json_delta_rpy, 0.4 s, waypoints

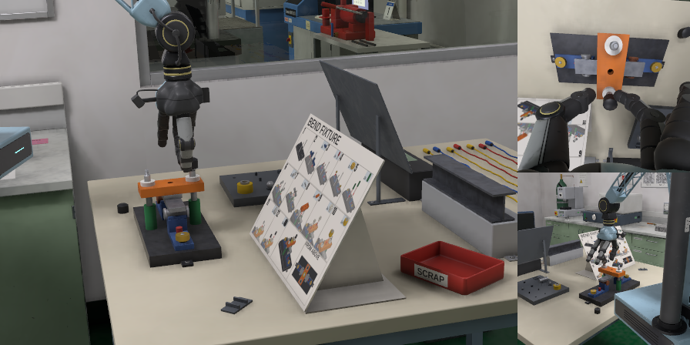R 613 6 182, 0 0 -100, -36 93 0, 31, tips 0 -26 176, 30 124 157, 0 28 179, -30 124 157. Base. Camera 1009 -1709 642, -13 95 -27, 99 12 -4

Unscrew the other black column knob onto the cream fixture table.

{"arm": {"position": {"x": 7.9, "y": 29.3, "z": -0.8}, "rotation": {"roll": -0.2, "pitch": 0.1, "yaw": 0.1}, "grip": 0.18, "thumb": {"thumb_x": 0.0, "thumb_y": -0.4, "thumb_z": 0.5}, "middle": {"middle_x": 0.0, "middle_y": -3.4, "middle_z": -0.3}, "ring": {"ring_x": 0.0, "ring_y": -0.8, "ring_z": 0.8}}, "base": {"forward": 0.1, "left": 0.0, "turn_left": -0.1}}
